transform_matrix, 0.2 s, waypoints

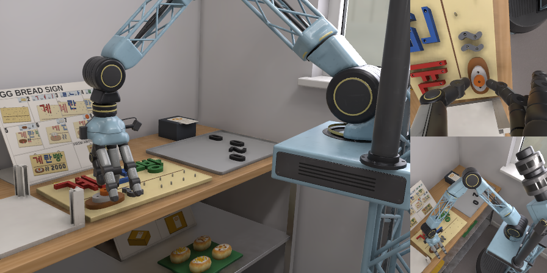R 572 372 75, 1 0 -100, -95 33 -1, 33, tips 0 -30 176, 30 116 165, 0 26 178, -30 113 166. Camera -266 1140 490, 55 -80 -25, -82 -58 3
matrix: -0.325 -0.946 0.009 0.572 -0.946 0.325 -0.003 0.372 0.000 -0.009 -1.000 0.075; gripper: 0.033; thumb: 0.000 -0.030 0.176; index: 0.030 0.116 0.165; middle: 0.000 0.026 0.178; ring: -0.030 0.113 0.166

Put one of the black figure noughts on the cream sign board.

matrix: -0.468 -0.883 0.002 0.593 -0.883 0.468 -0.002 0.279 0.000 -0.003 -1.000 0.083; gripper: 0.044; thumb: 0.000 -0.035 0.176; index: 0.030 0.124 0.158; middle: 0.000 0.032 0.178; ring: -0.030 0.124 0.157
